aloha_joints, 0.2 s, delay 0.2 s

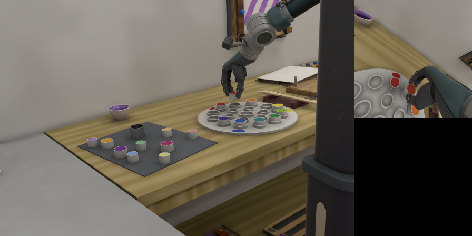R joints 52 49 -93 88 21 -37 71, 546 -194 54, 0 1 -100, 99 10 0, 24, tips 15 28 124, 24 67 126, 6 66 125, -10 43 56, -22 42 51. Torso joints 872. Base. Camera -471 439 372, 87 -37 -31, -41 -91 -7
[0.902, 0.848, -1.617, 1.542, 0.368, -0.651, 1.245, 0.25, 0.015, 0.028, 0.124, 0.024, 0.067, 0.126, 0.006, 0.066, 0.125, -0.010, 0.043, 0.056, -0.022, 0.042, 0.051, 0.872, 0.000, 0.000, 0.000]

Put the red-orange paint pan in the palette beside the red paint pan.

[0.883, 0.833, -1.611, 1.517, 0.345, -0.649, 1.257, 0.09, 0.017, 0.043, 0.120, 0.023, 0.056, 0.123, 0.006, 0.061, 0.123, -0.010, 0.043, 0.056, -0.021, 0.042, 0.051, 0.872, 0.000, 0.000, 0.000]
